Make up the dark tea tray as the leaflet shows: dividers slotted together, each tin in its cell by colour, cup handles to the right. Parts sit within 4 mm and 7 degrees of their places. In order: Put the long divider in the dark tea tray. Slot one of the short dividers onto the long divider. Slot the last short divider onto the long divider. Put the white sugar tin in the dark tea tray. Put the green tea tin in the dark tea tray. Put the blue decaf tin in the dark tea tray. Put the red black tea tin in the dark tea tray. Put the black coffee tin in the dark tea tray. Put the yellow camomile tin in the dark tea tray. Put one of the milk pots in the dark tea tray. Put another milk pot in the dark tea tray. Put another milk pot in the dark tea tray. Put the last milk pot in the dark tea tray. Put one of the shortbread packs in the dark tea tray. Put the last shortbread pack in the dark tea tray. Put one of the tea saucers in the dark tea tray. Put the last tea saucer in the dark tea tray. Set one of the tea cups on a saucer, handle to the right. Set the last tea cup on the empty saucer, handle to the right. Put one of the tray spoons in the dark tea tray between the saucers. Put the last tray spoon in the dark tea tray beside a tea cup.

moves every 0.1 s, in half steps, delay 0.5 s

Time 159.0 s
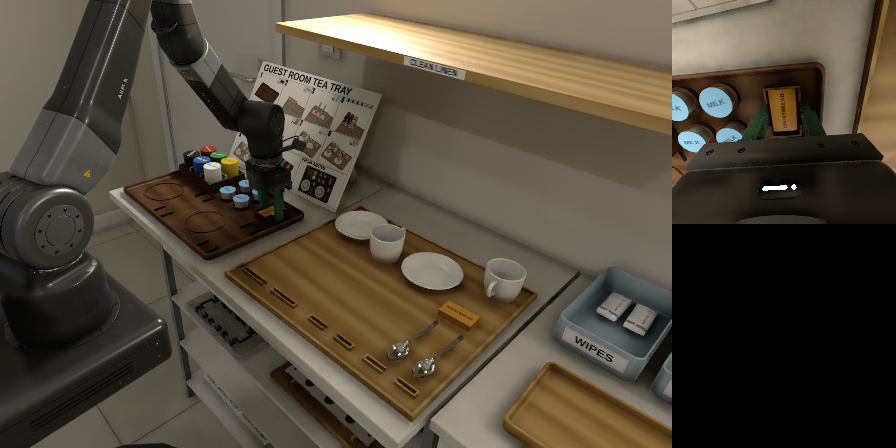C531 R470641503504600505569500427046e430505466

R547466453500530502500
R566474438500534502500
R574478430500534502503
R576480428500532502500
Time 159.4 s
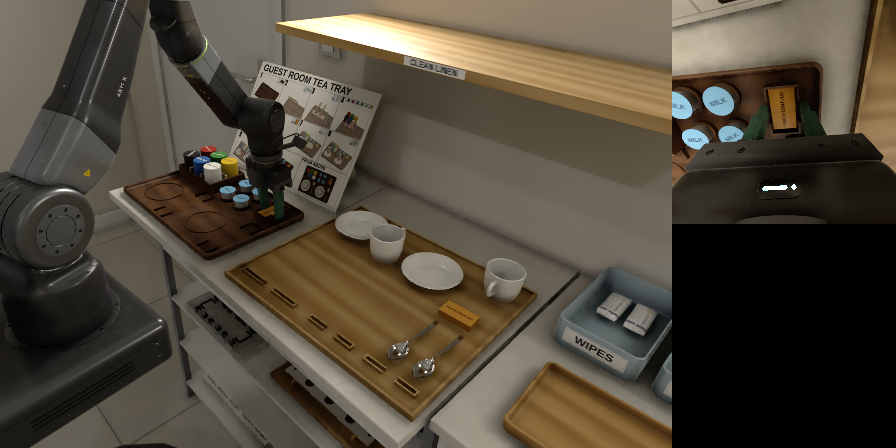C531 R470638503504600505567501426045e430504465

R576482426500532502500
R576482426500534502500
R576482426500534502500
R576482428498534502500
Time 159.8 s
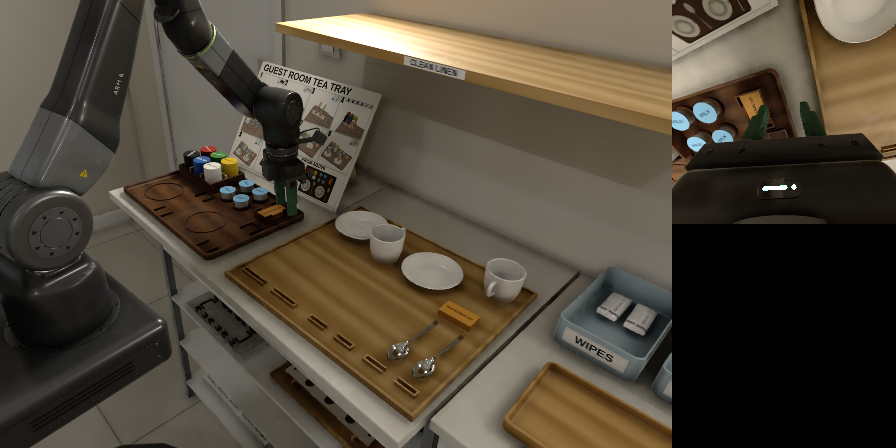C531 R481631492504600504550502413045e433500456

R574482428498534502500
R574484428498532500500
R576486426500532500500
R576490426500534500500
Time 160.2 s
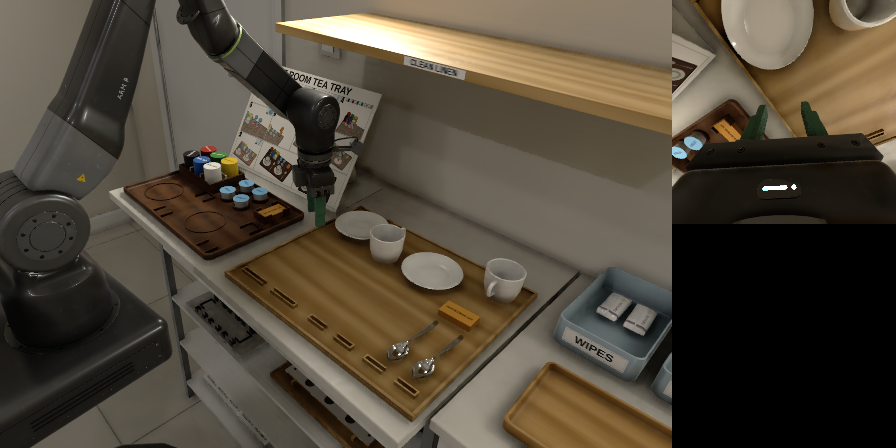C531 R498627477503600504526503404048e442499447

R576492428498534502500
R576498428498534502500
R576504428498534500500
R574512428498532500500
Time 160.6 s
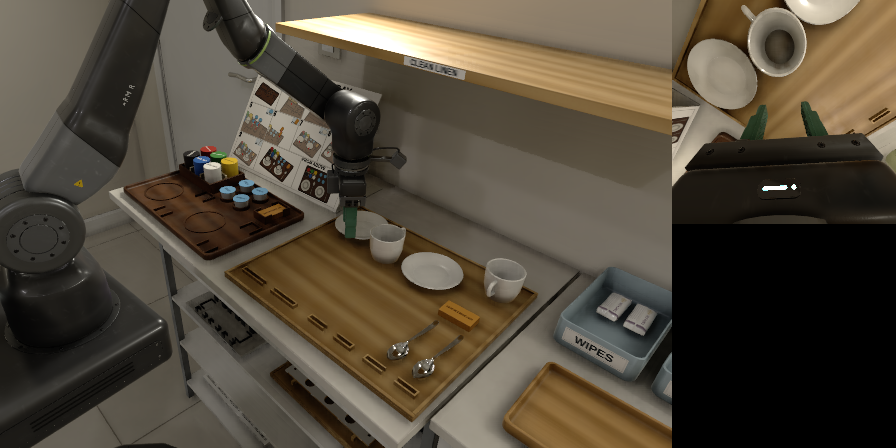C531 R515624461502600503501503400048e450500439

R574518428500532500500
R574522428500532500500
R572524430498534500500
R568526434498534500500
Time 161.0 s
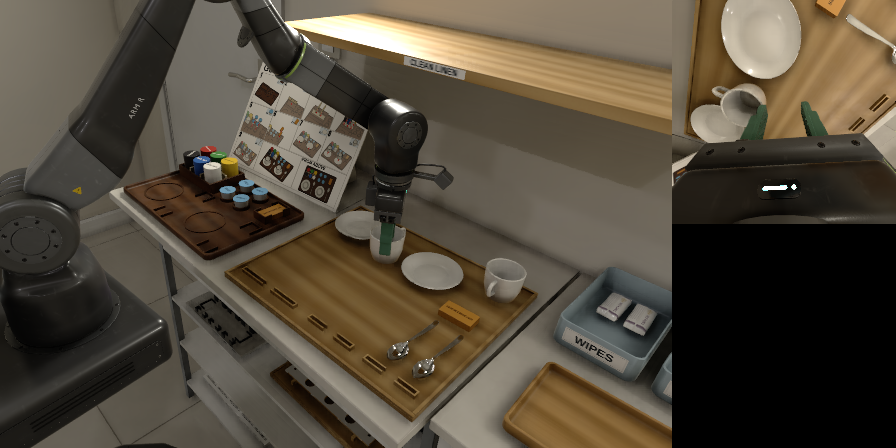C531 R532623445501600502475502403048e460504432

R562526439498532500500
R543522456498526500500
R521518477500520500500
R506508492
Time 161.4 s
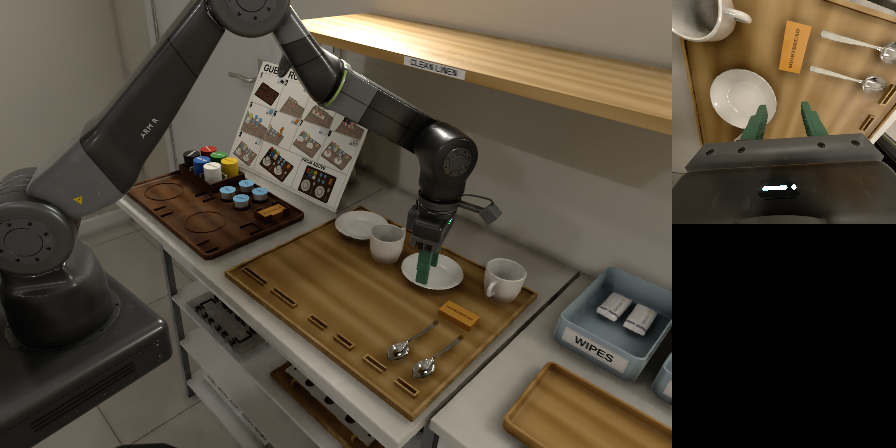C531 R549627429500600501452501412048e472513425

hold
hold
hold
hold
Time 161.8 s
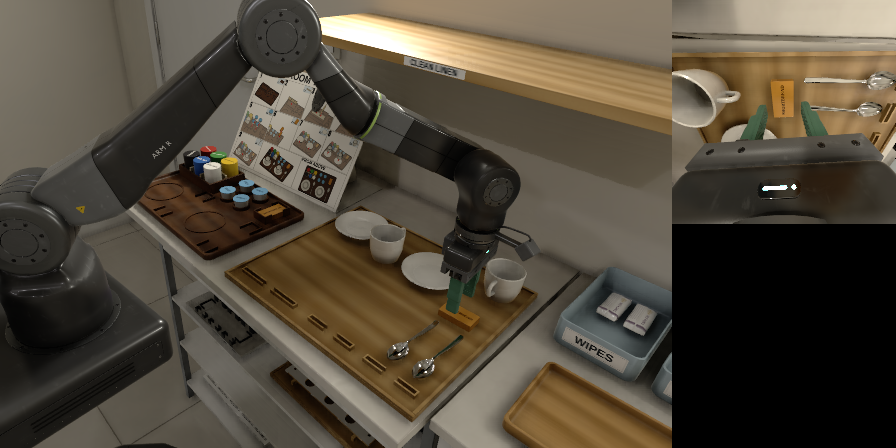C531 R561633418499600500434500425048e483523420

hold
R496498502
hold
R496498502
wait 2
R496512502498500498500
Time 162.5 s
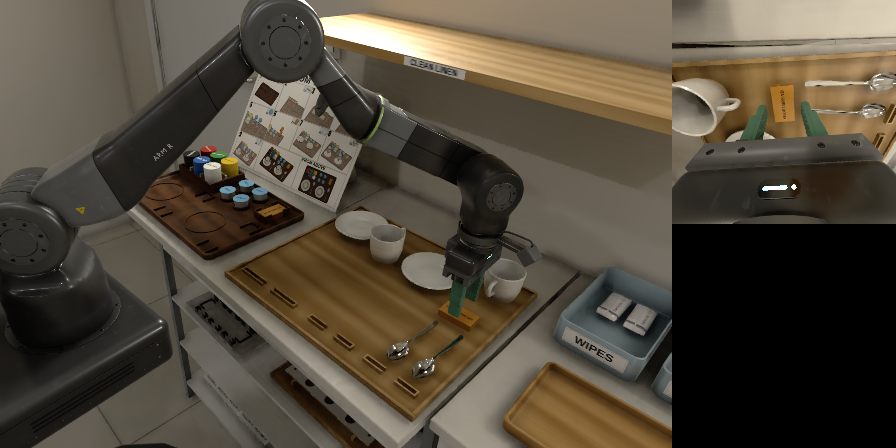C531 R562634417500600500432500427048e484525419

R496526504
R496532504
R498528502
R498516500
hold
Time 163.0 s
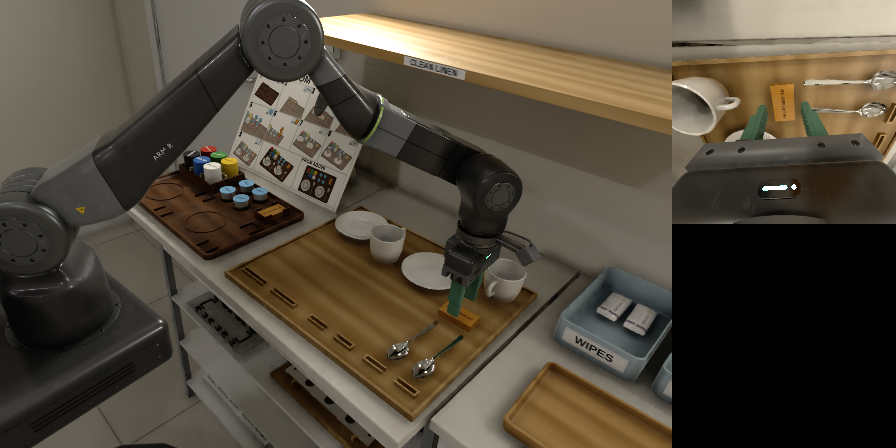C531 R561634418500600500432500427048e484524420

hold
R498498500500500500482
hold
hold
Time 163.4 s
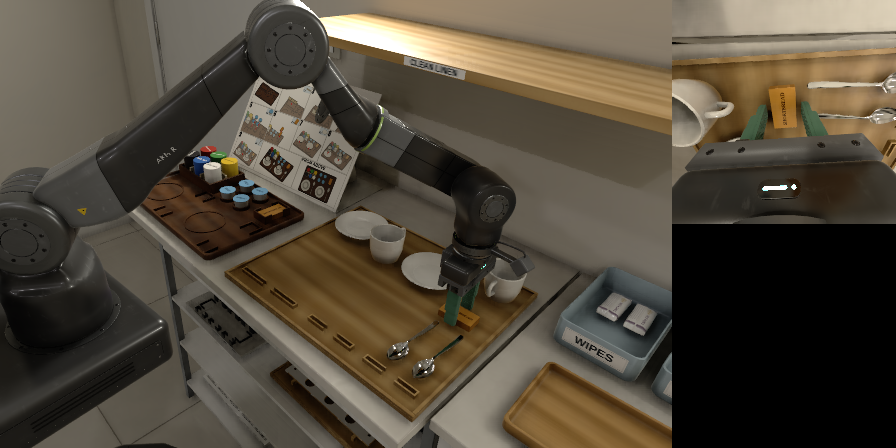C531 R561640418500600499432500427048e486527421

hold
hold
hold
R496498500500500500494
hold
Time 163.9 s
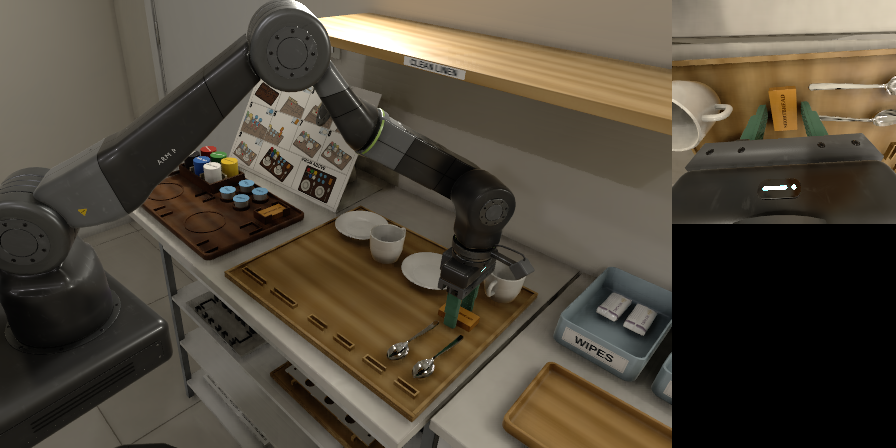C531 R561641418500600499432500427048e486528421

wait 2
R494476504500494500500
R485456511500488500500
R464448532500478498500
R443452551500470500500
R430456562500468500500
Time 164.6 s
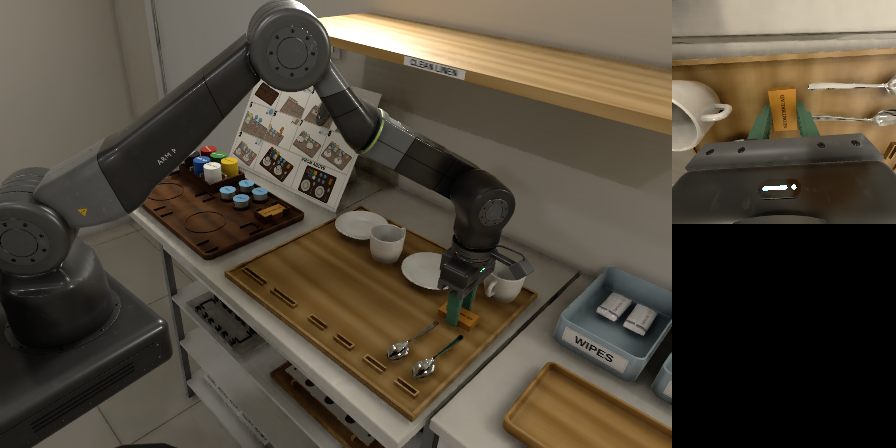C531 R561641418500600499432500427034e486528421

R426462564500468502500
R424466566500468502500
R424470568500468500500
R422474570500468500500
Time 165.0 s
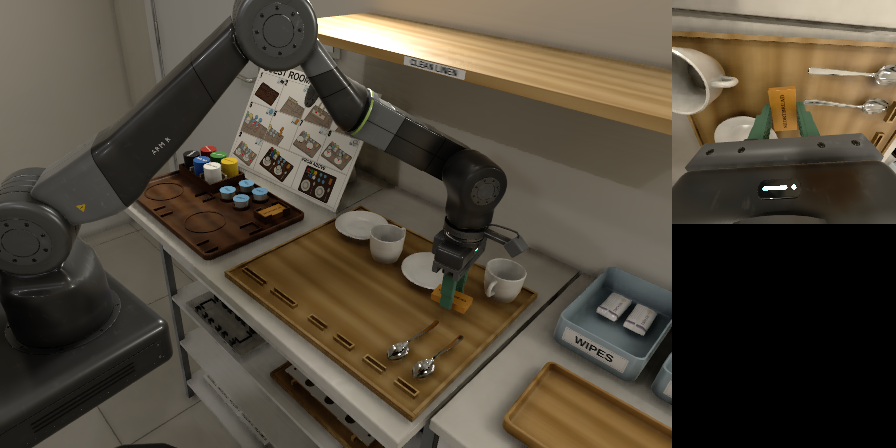C531 R556633423501600500442500419034e481522422

R422478570500468500500
R422486568500466502500
R422494570502466502500
R422500570502468502500
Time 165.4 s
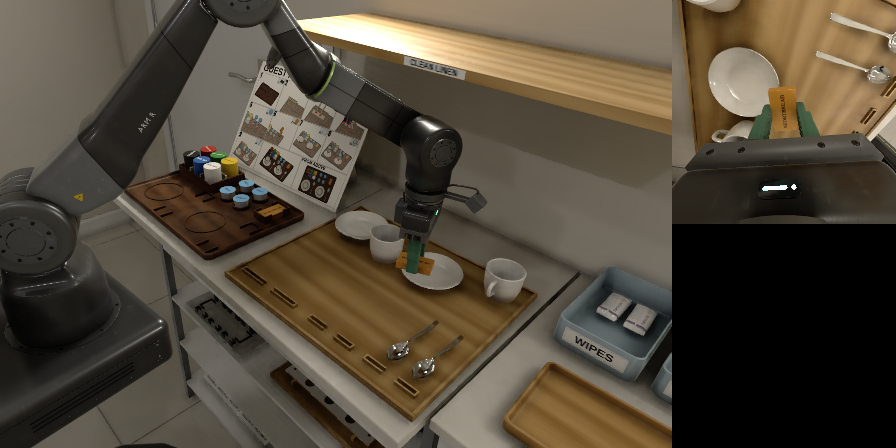C531 R540625438500600499463500407034e469510428

R422502570500468500500
R422508570500466500500
R422510570500466500500
R422514570502468500500
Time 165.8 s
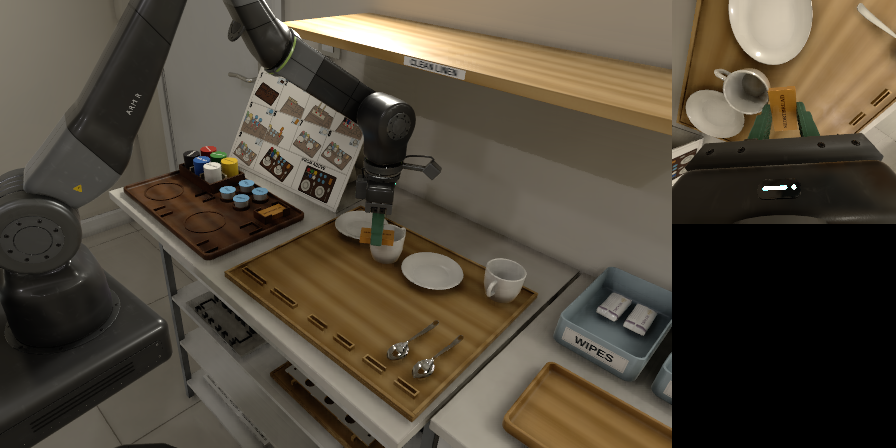C531 R526622451501600499485499401034e457503434

R422514570502468502500
R422514568500466502500
R422516568500466500500
R422516570502468500500
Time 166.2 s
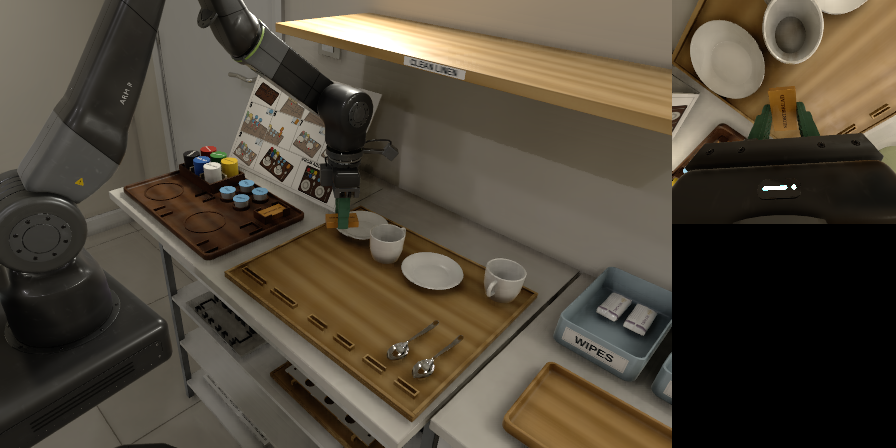C531 R507623468501600499513499401034e448499441

R424516568502468502500
R428516564500466502500
R434514558500468500500
R454512539502474500500
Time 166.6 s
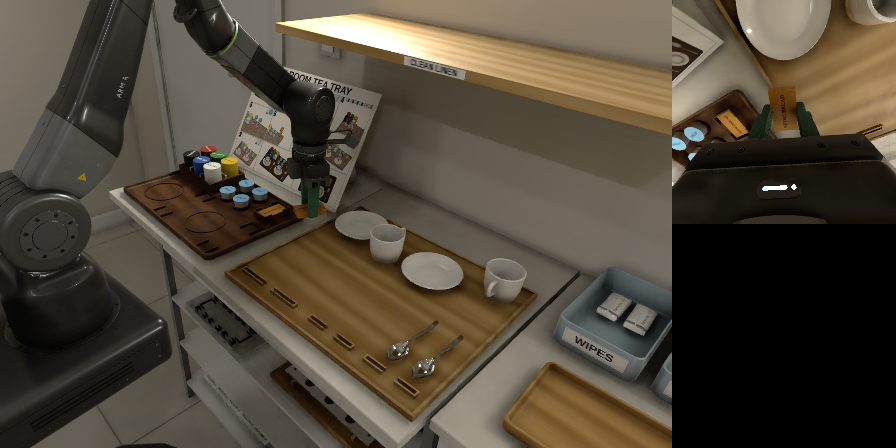C531 R490627484500600499538499408034e439499449

R475510519502480500500
R492506506
hold
hold
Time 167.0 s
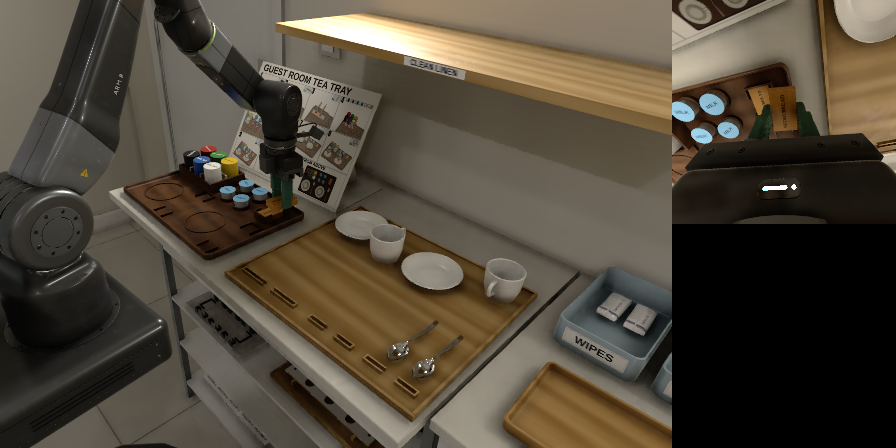C531 R474630499500600499560499420034e432500458

hold
hold
hold
R502500496
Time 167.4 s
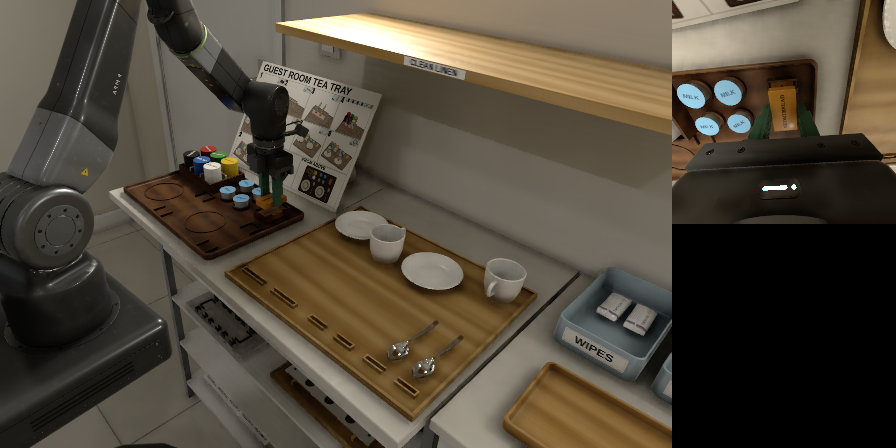C531 R469632503500600500569500427034e428501462

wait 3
R498508500
R498518500
R498524500
R498522498500498500511
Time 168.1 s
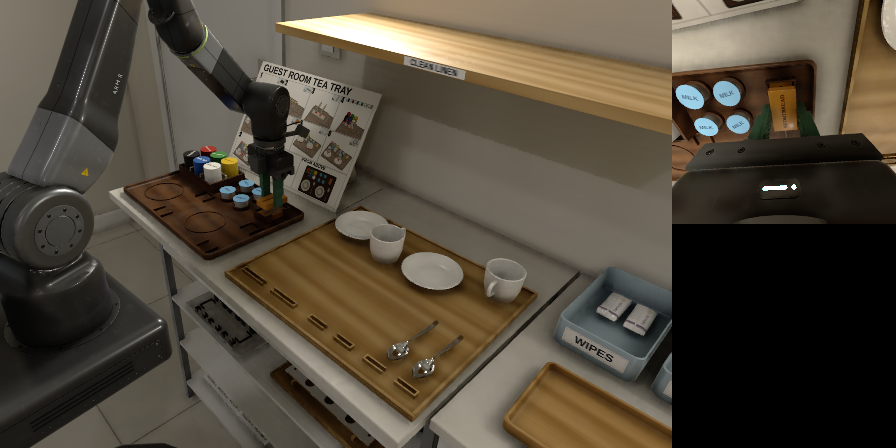C531 R470633503500600500569500427034e429502462

R498514498
hold
hold
hold
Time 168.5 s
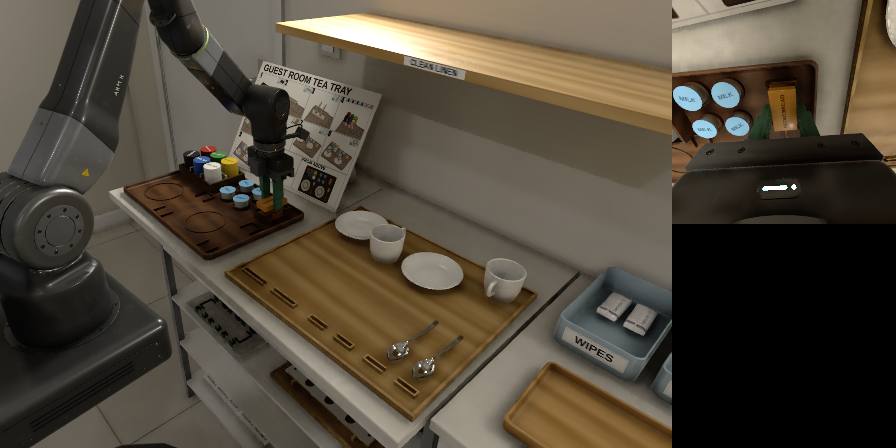C531 R470635503500600500569500427034e429503463

R500498498
hold
hold
hold
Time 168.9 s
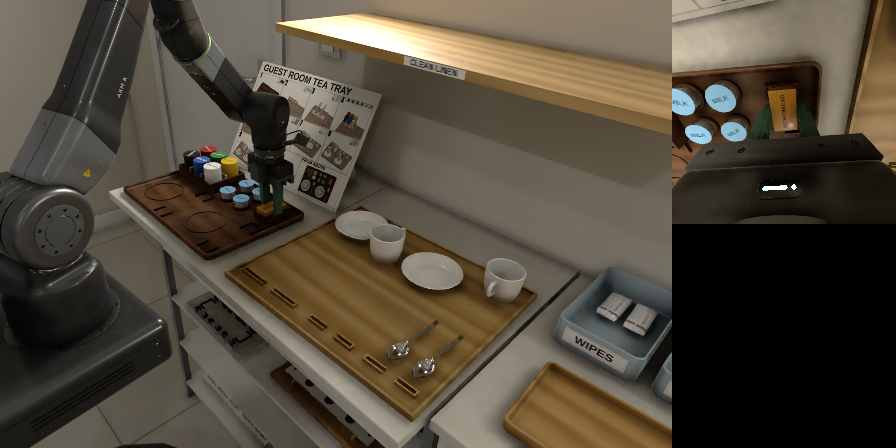C531 R470638503500600500569500428042e430504465

R502476498502500502497
R510456495504496506500
R541460484507492514500
R574480476511488521500
R594492471513486523481
R598496470513486523473
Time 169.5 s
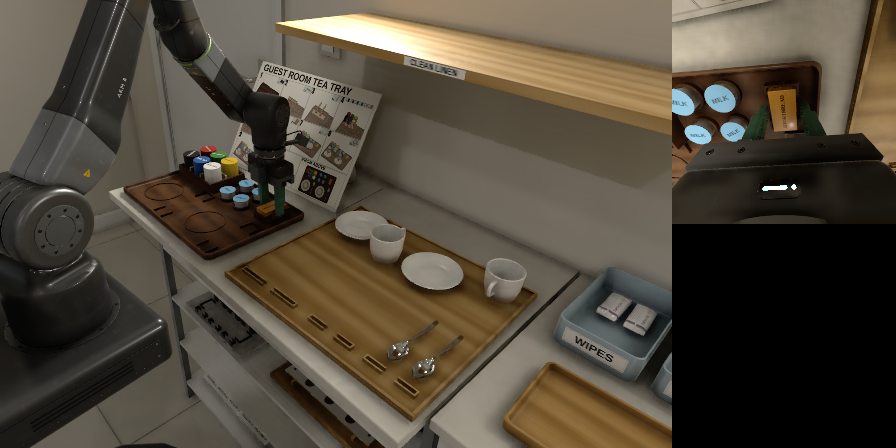C531 R470638503500600500569500428045e430504465

R598498468513486521500
R598500468513486521500
R598498468515488521500
R598498470515488521500
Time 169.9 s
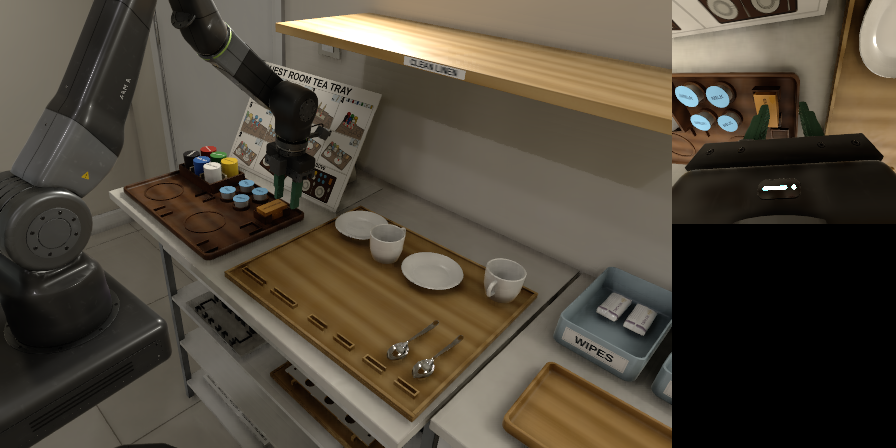C531 R481631500488599506573513433032e436503459

R596498470515488519500
R596502470515488519500
R596506470517488519500
R590510471517488519500
